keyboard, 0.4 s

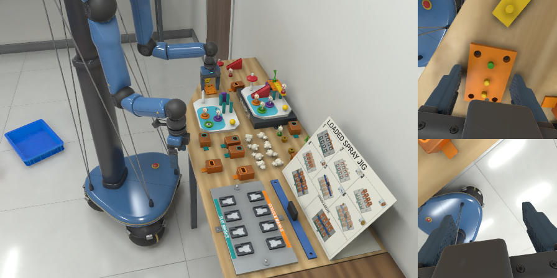R -106 991 1070, 0 100 0, -23 0 -97, 94. L 20 1079 1703, 0 100 0, 97 0 23, 69. Base. Camera 1894, 1 64 76, 100 -1 0

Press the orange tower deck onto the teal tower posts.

L> f2 x40
